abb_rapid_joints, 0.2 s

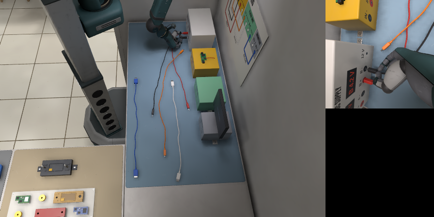R joints 12 79 122 -61 141, 477 -78 37, 93 19 -31, -19 -47 -86, 0, tips 18 36 107, 18 55 110, 7 45 62. Torso joints 847. Base. Camera -171 -873 1076, 26 39 -88, 85 -53 1
MoveAbsJ [11.9,78.9,122.1,-60.8,140.9], vmax, fine, tool0;
g_MoveTo 0.0;
Set_thumb [17.6,36.3,106.5];
Set_index [18.3,55.5,109.6];
Set_middle [6.6,44.9,62.4];
Set_torso [847.4];
Set_base [0.0,0.0,0.0];

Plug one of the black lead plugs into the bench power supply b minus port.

MoveAbsJ [11.9,78.9,122.0,-60.7,140.8], vmax, fine, tool0;
Set_thumb [19.6,51.3,97.5];
Set_index [22.3,39.5,98.6];
Set_middle [6.6,44.9,62.3];
